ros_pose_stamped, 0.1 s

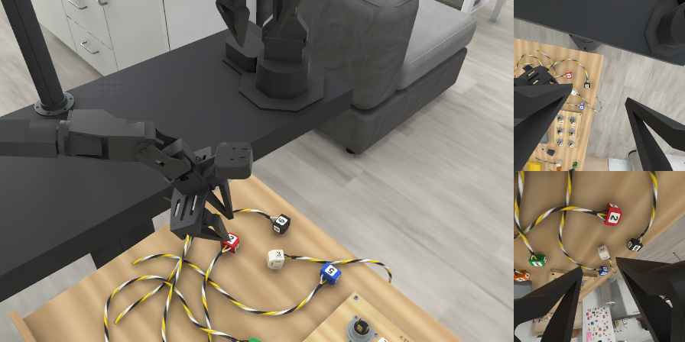R 388 69 935, 34 38 -86, -73 69 1, 42. L 269 226 1162, 1 -1 -100, 0 100 -1, 66. Camera 770 -185 1539, -53 44 -72, 62 78 1
right_pose: {position: {x: 0.3884, y: 0.0688, z: 0.9349}, orientation: {x: -0.380, y: 0.886, z: 0.110, w: 0.241}}
right_gripper: {position: 0.0420}
left_pose: {position: {x: 0.2688, y: 0.2259, z: 1.1617}, orientation: {x: 0.001, y: 1.000, z: -0.003, w: 0.003}}
left_gripper: {position: 0.0660}

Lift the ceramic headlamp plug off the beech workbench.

right_pose: {position: {x: 0.4134, y: 0.1012, z: 0.9020}, orientation: {x: -0.446, y: 0.834, z: 0.138, w: 0.292}}
